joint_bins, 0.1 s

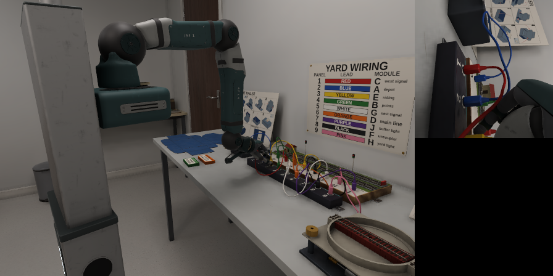R joints -2 77 105 -68 -42, 624 4 51, 56 -39 -73, 77 56 29, 1, tips 12 37 124, 17 60 126, 7 44 63. Torso joints 811. Base. Camera -174 -684 417, 56 79 -24, 81 -59 -4

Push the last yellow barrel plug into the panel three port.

125 119 141 124 128 22 129 123 128 128 132 128 128 128 130 128 128 128 128
